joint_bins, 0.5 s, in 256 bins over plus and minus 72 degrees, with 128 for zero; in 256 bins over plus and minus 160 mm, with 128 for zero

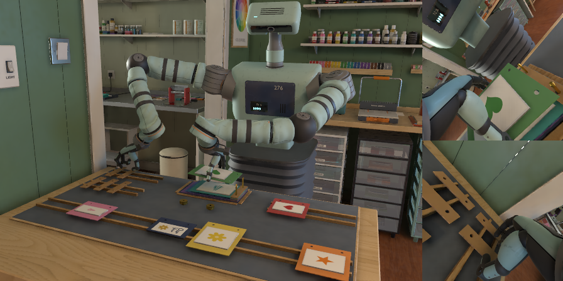R joints 94 88 -124 122 -154 94 -54, 370 -464 812, 0 -4 -100, 2 -100 4, 25, tips 14 13 90, 13 66 92, 5 36 62. L joints 82 6 -64 64 147 -122 -66, 379 -104 853, -3 -9 -100, 100 1 -3, 81, tips 13 22 97, 18 -99 99, 3 -99 100. Torso joints 211. Base. Camera 1476 342 1267, -89 -38 -24, -39 92 2

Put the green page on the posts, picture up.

128 128 128 128 128 128 128 80 128 128 128 128 128 128 128 128 128 128 128 128 128 128 128 128 255 128 128 128 128 128 128 128 128 128 128 128 128 128
